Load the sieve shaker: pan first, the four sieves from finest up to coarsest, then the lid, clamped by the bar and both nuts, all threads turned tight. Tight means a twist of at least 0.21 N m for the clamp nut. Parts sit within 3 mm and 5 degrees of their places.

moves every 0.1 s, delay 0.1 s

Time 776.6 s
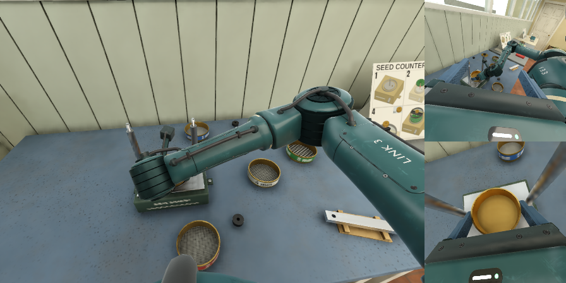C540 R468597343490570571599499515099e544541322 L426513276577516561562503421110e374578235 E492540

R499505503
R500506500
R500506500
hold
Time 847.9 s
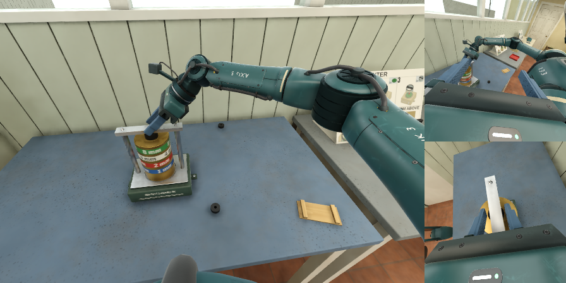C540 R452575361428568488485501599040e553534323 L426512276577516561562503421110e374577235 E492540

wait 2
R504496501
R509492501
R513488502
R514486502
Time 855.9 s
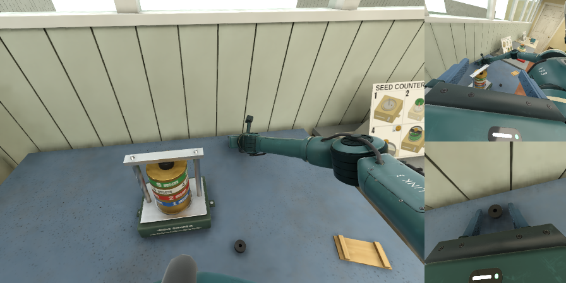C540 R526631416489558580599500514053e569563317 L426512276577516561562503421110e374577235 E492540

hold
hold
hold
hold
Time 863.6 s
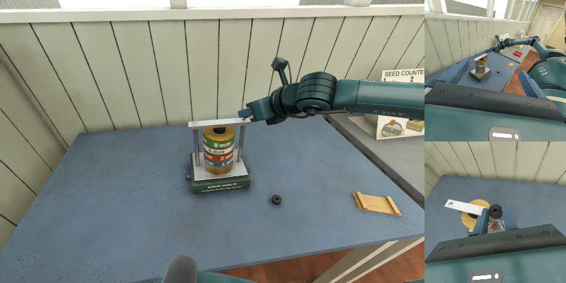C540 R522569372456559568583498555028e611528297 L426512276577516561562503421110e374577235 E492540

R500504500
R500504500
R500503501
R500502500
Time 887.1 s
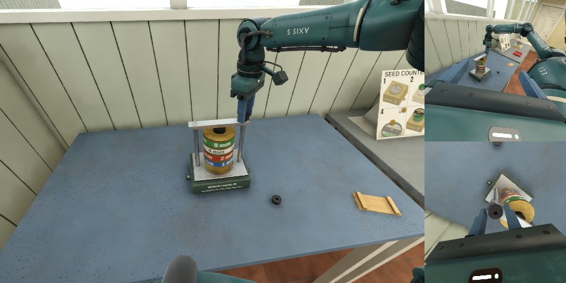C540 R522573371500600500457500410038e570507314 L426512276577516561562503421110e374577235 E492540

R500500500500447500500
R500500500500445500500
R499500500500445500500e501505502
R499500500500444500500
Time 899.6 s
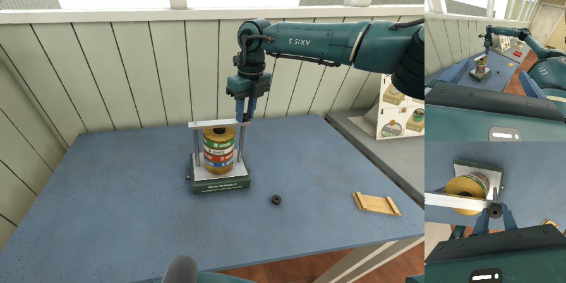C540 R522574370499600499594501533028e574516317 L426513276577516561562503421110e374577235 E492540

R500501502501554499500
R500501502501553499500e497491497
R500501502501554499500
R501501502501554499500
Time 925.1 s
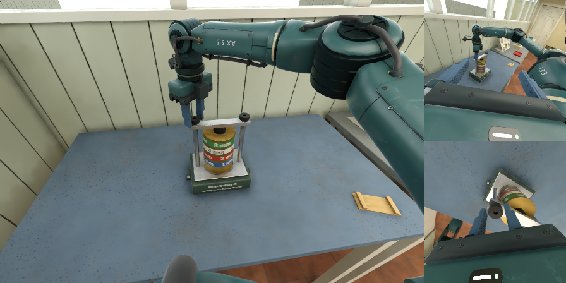C540 R485573365500600499537501593038e544517319 L426513276577516561562503421110e374577235 E492540

R500500500500445500500e500501501
R500500500500445500500
R499500500499445500500
R500500500499446500500
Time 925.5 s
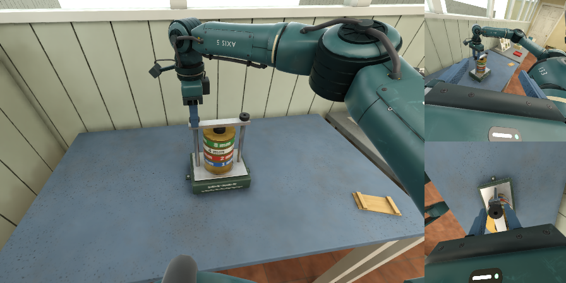C540 R485573365500600499466501594038e544519320 L426512276577516561562503421110e374577235 E492540

R500500500500445500500
R500500500500445500500
R500500500499445500500
R500500500499445499500
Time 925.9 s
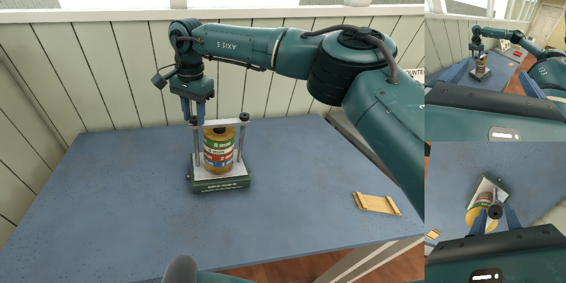C540 R485573365500600499408500538038e545521320 L426512276577516561562503421110e374577235 E492540

R500500500500445500500
R500500500500445500500
R500500500500445500500
R499500500500458500500e498500501
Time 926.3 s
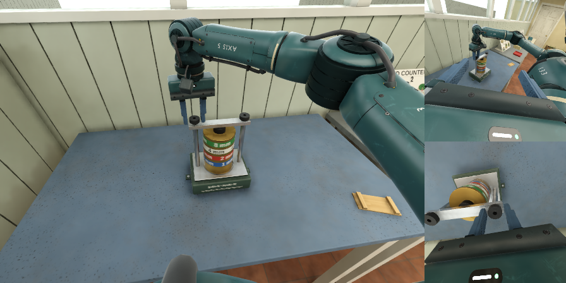C540 R485573365500600500410500457038e545522321 L426512276577516561562503421110e374577235 E492540

R500500500500480500500
R500500500
hold
R500500500500500499476
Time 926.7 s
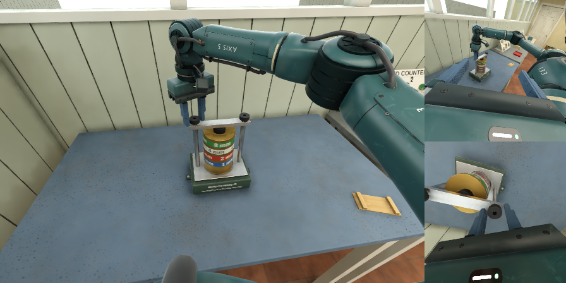C540 R485573365500600500419500442038e546522321 L426512276577516561562503421110e374577235 E492540

hold
hold
hold
hold
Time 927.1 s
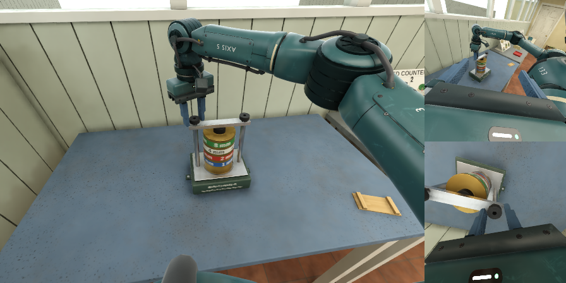C540 R485573365501600500419501442031e545522320 L426512276577516561562503421110e374577235 E492540

R499500500
hold
hold
R499500500500513501500
R499500500500535501500
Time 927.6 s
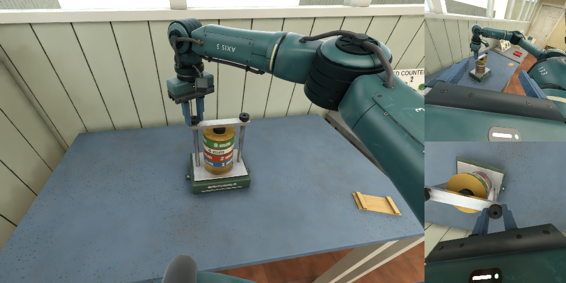C540 R485573365501600500415501448028e545522320 L426512276577516561562503421110e374577235 E492540

R499500500500549501500
R499500500500554501500
R499500500501555501500
R499500500501555501500e500494499
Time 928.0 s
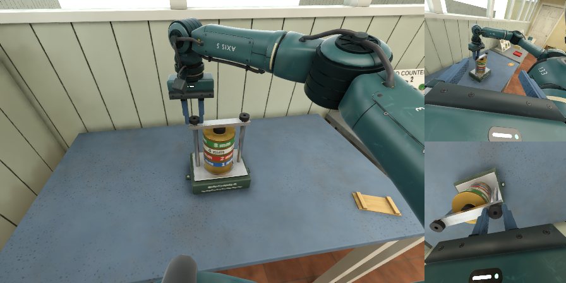C540 R485573365501600499403501523028e545521320 L426512276577516561562503421110e374577235 E492540

R499500500501555501500
R499500500501555500500
R499500500501555500500
R499500500501555501500
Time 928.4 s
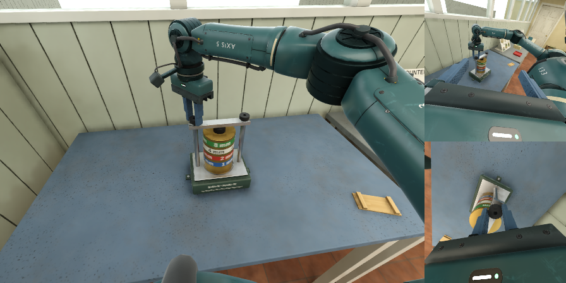C540 R485573365501600499443501582028e544519320 L426512276577516561562503421110e374577235 E492540

R499500500501554501500
R500500500501555500500
R500500500501555500500
R500501500501555500500e499492498
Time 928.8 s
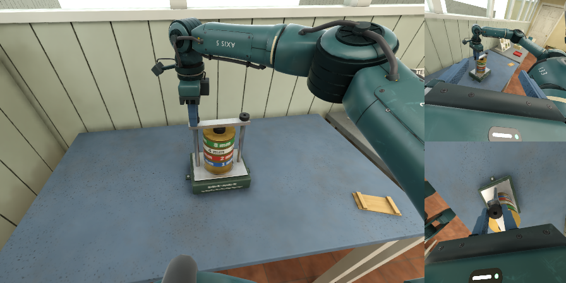C540 R485573365500600499522501598028e544518319 L426512276577516561562503421110e374577235 E492540

R500501499501555500500
R500501499501555499500
R500501499501554499500
R500501499501555499500
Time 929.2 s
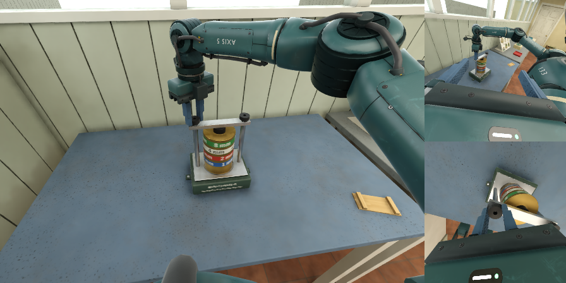C540 R485573365500600499586501550028e544515318 L426512276577516561562503421110e374577235 E492540

R500501499501555499500
R500501499500555499500
R500501499500555499500
R500501499500554499500
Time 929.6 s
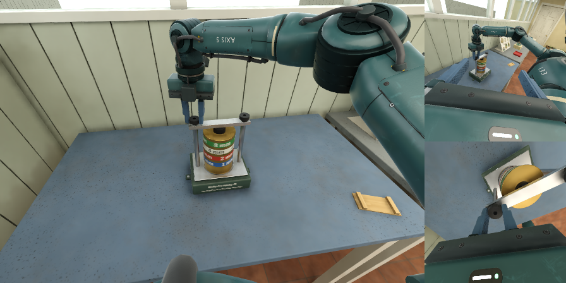C540 R485573365500600499595500470028e543513318 L426512276577516561562503421110e374577235 E492540

R500501499500555499500
R500501499500555499500e495492496
R500501499500555499500
R500501499500555499500
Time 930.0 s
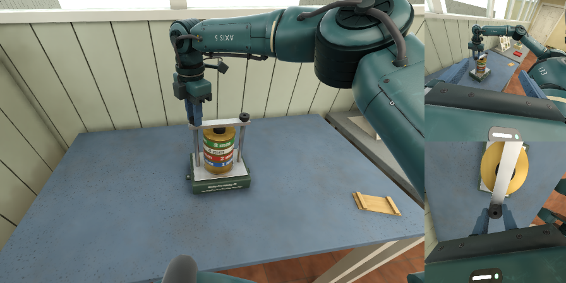C540 R485574365500600500542500409028e542510316 L426513276577516561562503421110e374577235 E492540

R500501500500555500500
R500501500501555500500
R500501500501542500500
R500501500500520500500
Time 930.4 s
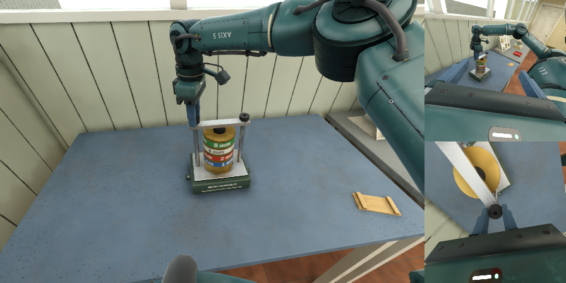C540 R485574365500600499464499407028e540508315 L426513276577516561562503421110e374577235 E492540

hold
hold
R500501500500499500510
R500501500500499500509
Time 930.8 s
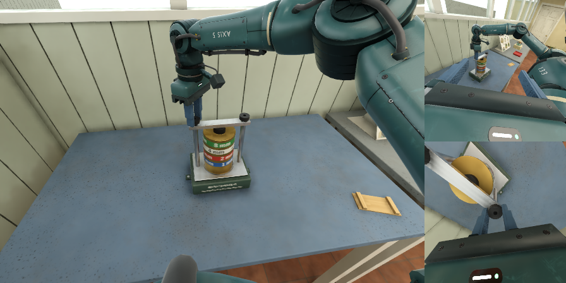C540 R485574365500600499455499411033e540508315 L426513276577516561562503421110e374577235 E492540

hold
hold
R500499500500496500500
R500499500500477500500
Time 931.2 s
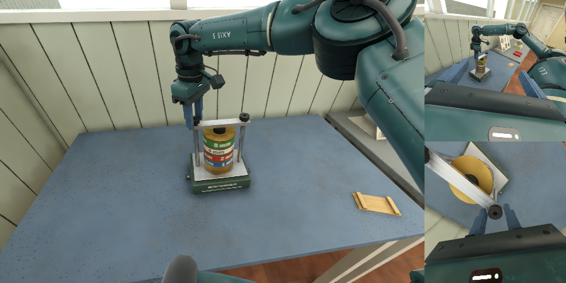C540 R485574365500600499456499410037e540508315 L426513276577516561562503421110e374577235 E492540

R500500500500456500500
R500500500500447500500
R500500500500446500500
R500500500500445500500
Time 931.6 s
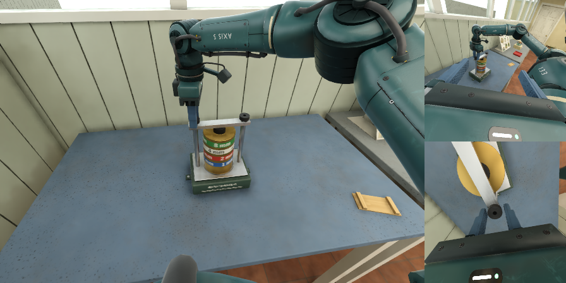C540 R485574365500600499528500404037e542511317 L426513276577516561562503421110e374577235 E492540

R500500500500445500500
R500500500499445499500
R500500500499446499500e500505501
R500500500500445500500
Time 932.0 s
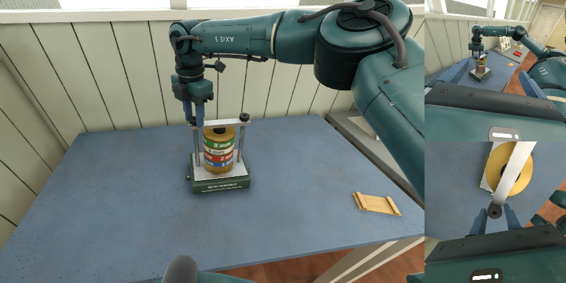C540 R485574365501600499585499447037e543513318 L426513276577516561562503421110e374577235 E492540

R500500500500445500500
R500501500499445500500
R500500501499445500500
R500500501499445500500
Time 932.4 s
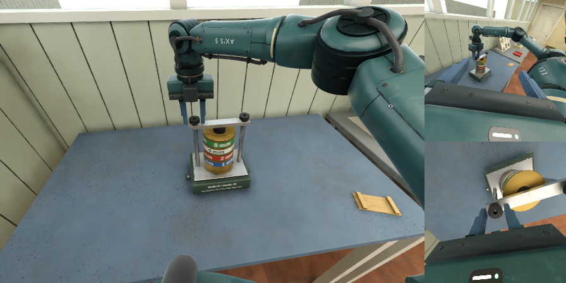C540 R485574365500600499596500527037e544516319 L426512276577516561562503421110e374577235 E492540

R500500500500446500500
R500500499500445500500e502501501
R500500499499445500500
R499500500499445500500
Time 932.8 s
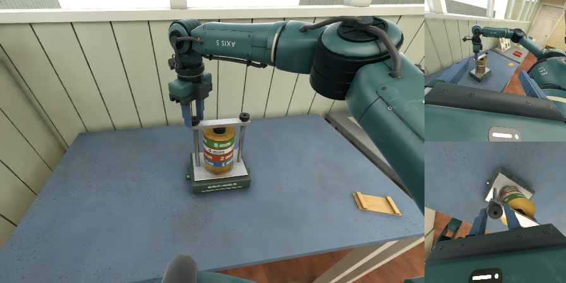C540 R485574365501600500545500589037e544517319 L426512276577516561562503421110e374577235 E492540

R500500501499446500500
R500500501500446500500
R500500500500445500500
R500500499499445500500
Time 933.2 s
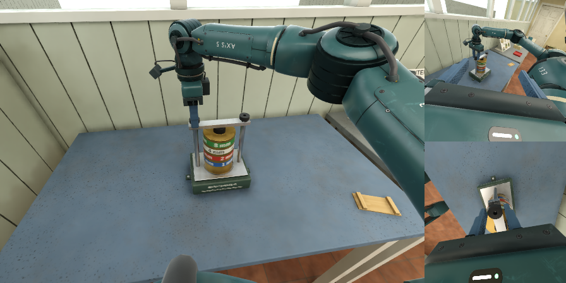C540 R485574365500600500455500589037e545520320 L426513276577516561562503421110e374577235 E492540

R500500500499445500500
R500500501500446500500
R500500500500445500500
R500500499499445499500e498501500
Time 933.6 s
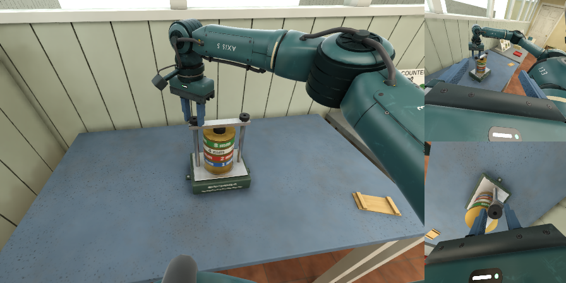C540 R485574365500600500404500527037e545521320 L426513276577516561562503421110e374577235 E492540

R500500500499445499500
R499500500500445500500
R500501500500449500500
R500500500500468500500
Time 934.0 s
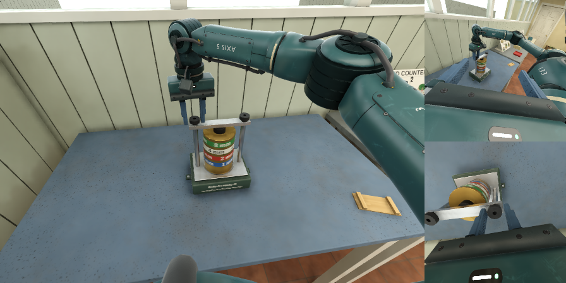C540 R485574365500600500410500457037e545522321 L426512276577516561562503421110e374577235 E492540

R500500500499489500500
hold
R499500500500500500477
hold
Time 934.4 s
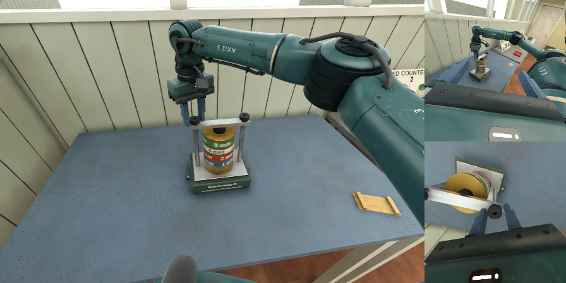C540 R485574365500600499419500441037e545523321 L426512276577516561562503421110e374577235 E492540

hold
hold
R499500499500504500500
R499500499500523500500
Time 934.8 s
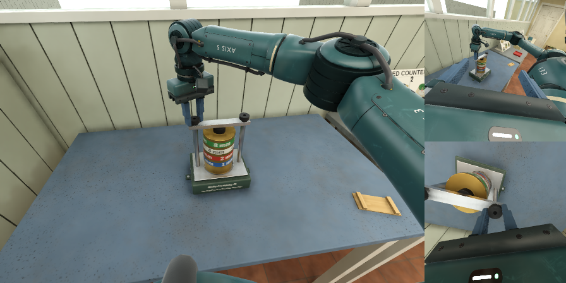C540 R485574365500600499418500443028e545523320 L426512276577516561562503421110e374577235 E492540

R499500499500543500500
R499500499501553500500
R499500499501555500500e499494499
R499500499501556500500
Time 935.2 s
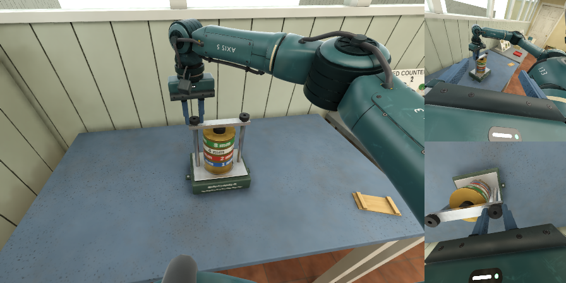C540 R485574365500600499400500501028e545521320 L426512276577516561562503421110e374577235 E492540

R499500499501556500500
R499500499501555500500
R499500499501555501500
R499500499501556501500
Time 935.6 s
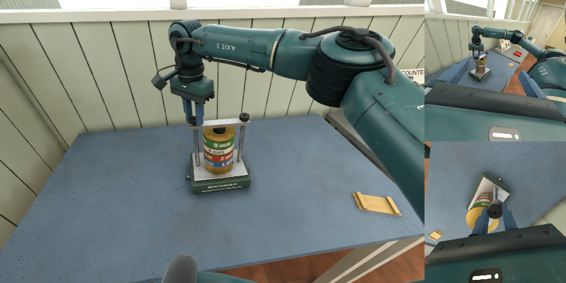C540 R485574365501600499441501581028e545520320 L426513276577516561562503421110e374577235 E492540

R499500499501556501500
R499500499501556500500e498493498
R499500499501555500500
R499500500501556500500
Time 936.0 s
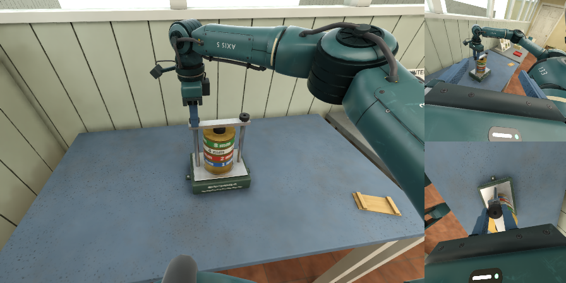C540 R485574365501600499520501598028e544518319 L426512276577516561562503421110e374577235 E492540

R499500500501555500500
R499500500501555500500
R499500500502555500500
R499500500502555500500
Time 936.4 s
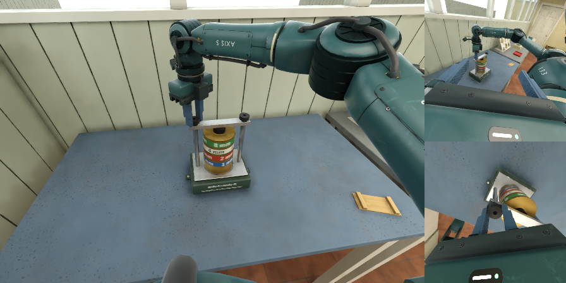C540 R485574365500600498580501560028e544516319 L426512276577516561562503421110e374577235 E492540

R500500500501555499500
R500500500501555499500e496492497
R500500500501555499500
R500500500500555499500
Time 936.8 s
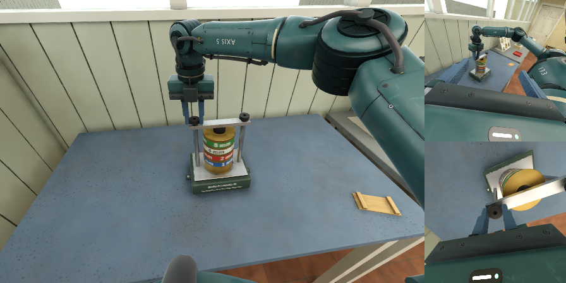C540 R485574365500600500598500482028e543513318 L426512276577516561562503421110e374577235 E492540

R500500500500555500500
R500500500500555500500
R500500500500554499500
R500500500501555499500
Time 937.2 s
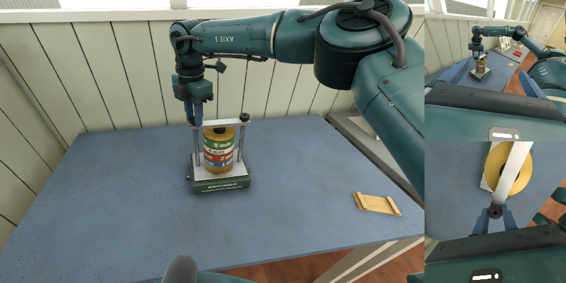C540 R485574365500600499553499415028e542512317 L426512276577516561562503421110e374577235 E492540

R501500500501555500500
R501500500501555500500e496491496
R501500500501551500500
R501500500501532500500
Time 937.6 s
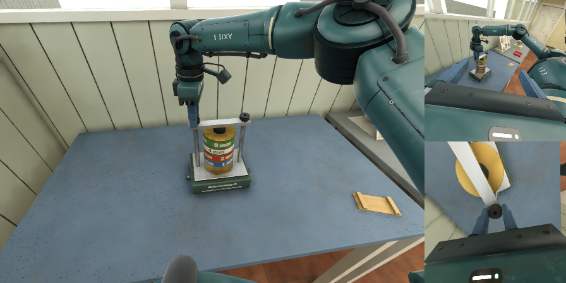C540 R485574365500600499465499406028e540509315 L426512276577516561562503421110e374577235 E492540

hold
hold
R501500499500500499500
hold
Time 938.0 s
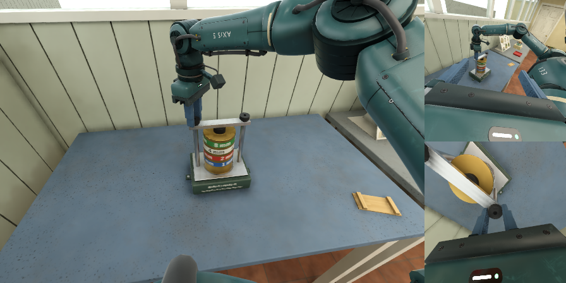C540 R485574365500600499456499410028e540508315 L426512276577516561562503421110e374577235 E492540

hold
R501500499500499500510
R501500500500499500509
hold
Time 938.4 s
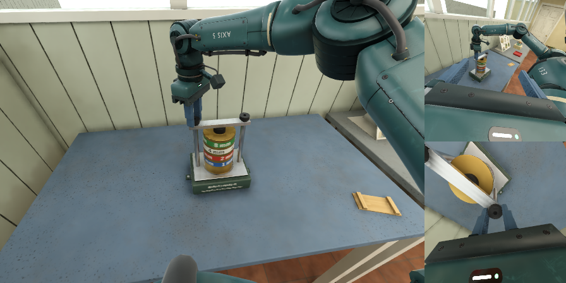C540 R485574365500600499456499410037e540508315 L426512276577516561562503421110e374577235 E492540

R500500500
R500500500500496499500
R500500500500477500500
R499500500500456500500
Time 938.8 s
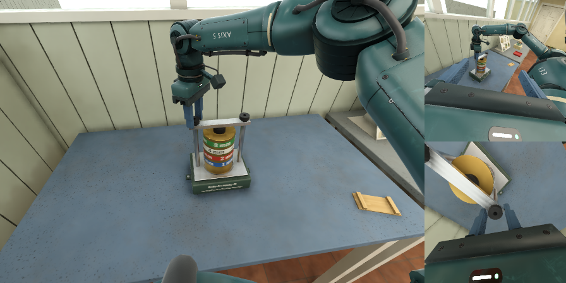C540 R485574365500600499462499407037e541509316 L426512276577516561562503421110e374577235 E492540

R500500500500446500500
R500500500500445500500
R500501500499445500500
R500500500499444500500
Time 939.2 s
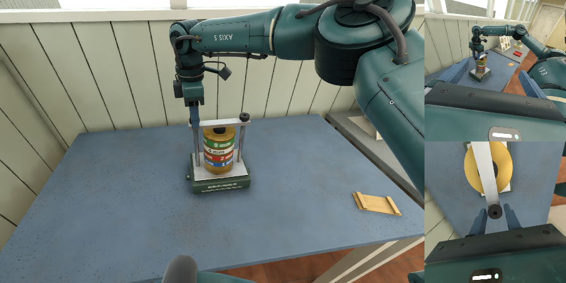C540 R485574365500600499549499413037e542512317 L426512276577516561562503421110e374577235 E492540

R500500500500444500500
R500500500500445500500
R500500500500445500500
R500500500500445500500e501502501
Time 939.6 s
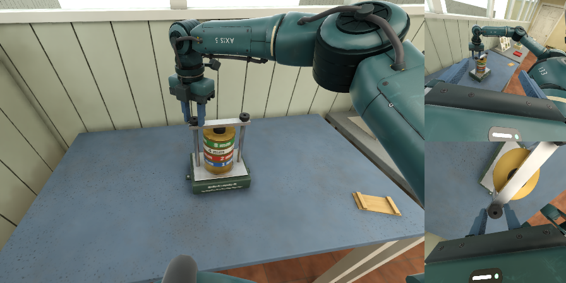C540 R485574365500600499595500468037e543515318 L426512276577516561562503421110e374577235 E492540

R500500500499444500500
R499500500499445500500
R499500500500444500500
R500500500500444500500
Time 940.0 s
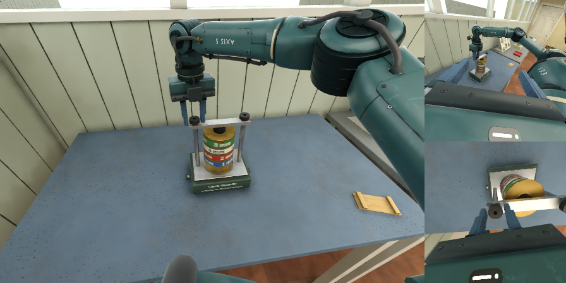C540 R485574365500600499587500549037e544516319 L426512276577516561562503421110e374577235 E492540

R500500500500444500500
R500500500499445500500
R500501500499445500500
R500500500500444500500
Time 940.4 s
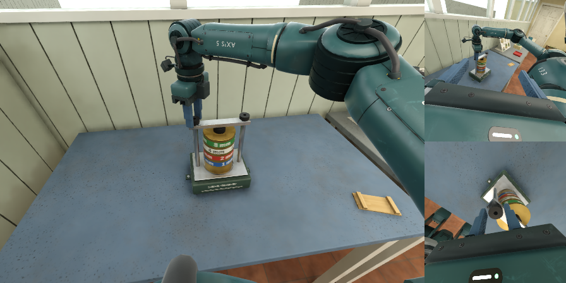C540 R485574365500600499522501598037e544519320 L426512276577516561562503421110e374577235 E492540

R500500500500445500500
R500500500500445500500e500501501
R500500500499445500500
R500499500499444499500
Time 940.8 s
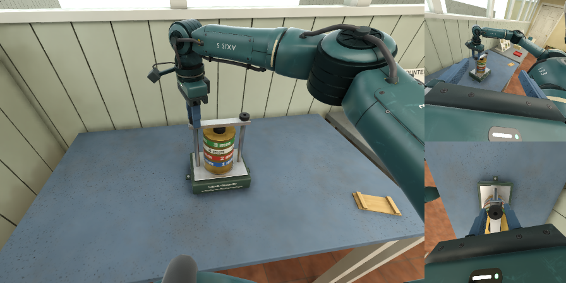C540 R485574365500600500442500581037e545520320 L426512276577516561562503421110e374577235 E492540

R500500500500444499500
R500500500500445500500
R500500500499445500500
R500501500499445500500
